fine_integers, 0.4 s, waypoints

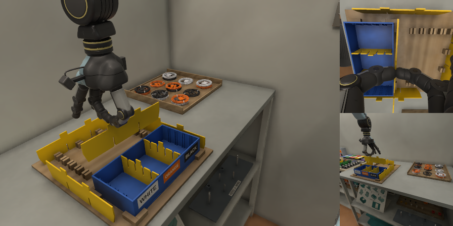R 654 208 1030, 1 2 -100, 100 7 1, 0, tips 0 -12 158, 30 111 168, 0 7 160, -30 110 168. Base. Camera 180 476 1339, 62 -62 -49, -73 -68 -5
65441,20759,103024,-21348,-22973,-325,0,0,-1191,15782,3034,11052,16821,0,718,15999,-3034,11003,16816,0,0,0

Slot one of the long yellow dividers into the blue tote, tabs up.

57195,19525,102602,-20771,-23102,-513,0,0,-89,15184,3034,10608,17082,0,-983,14917,-3034,10598,17087,2,0,0
